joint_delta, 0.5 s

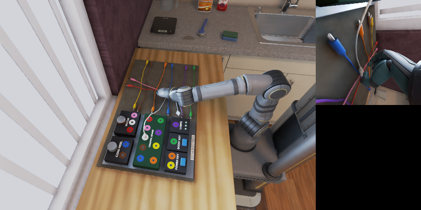R joints -40 0 -31 106 -56 58 31, 479 -79 935, -13 -64 -75, 98 -20 0, 11, tips 14 23 90, 15 56 92, 5 37 62. Torso joints 357. Base. Camera 436 521 1623, 9 -61 -79, -99 -14 -1

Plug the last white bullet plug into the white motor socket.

R519539487489531515556499t500500500i500501500m500500499 B500500500
